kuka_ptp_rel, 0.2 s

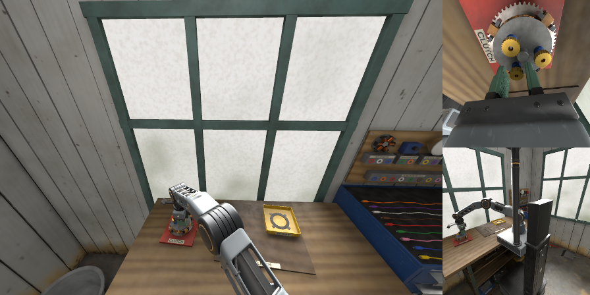R joints -39 60 58 0 62 132, 529 383 95, 1 1 -100, 100 -6 1, 32. Torso joints 574. Base. Camera 31 170 771, 89 3 -46, 4 -100 0

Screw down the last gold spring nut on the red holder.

PTP_REL {A1 0.11, A2 -0.01, A3 0.07, A4 0.08, A5 -0.03, A6 -9.39}
